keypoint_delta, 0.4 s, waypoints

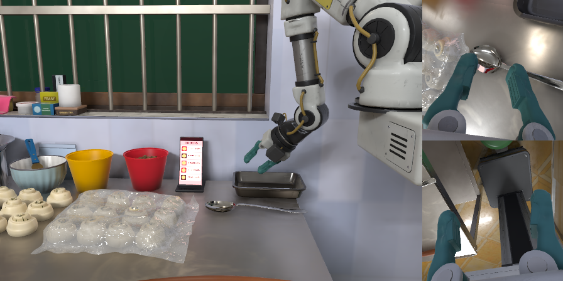R 471 69 929, 0 100 0, 100 0 -6, 72. L 115 256 899, -57 70 43, 78 62 3, 30. Camera 388, 0 22 98, 100 0 0

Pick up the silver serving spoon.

R501500500 L523540503470468523478492465
